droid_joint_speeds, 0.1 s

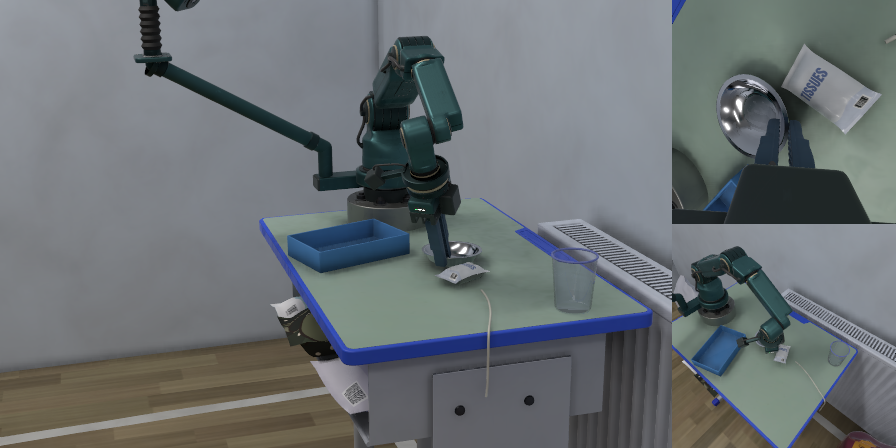R joints 4 53 68 15 81 -59, 288 2 27, -33 28 -90, 69 -58 -43, 8. Camera 1719 -511 532, -93 22 -29, 24 97 -3

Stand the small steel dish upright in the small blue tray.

[0.00, 0.00, 0.00, 0.00, 0.00, 0.00, 1.00]
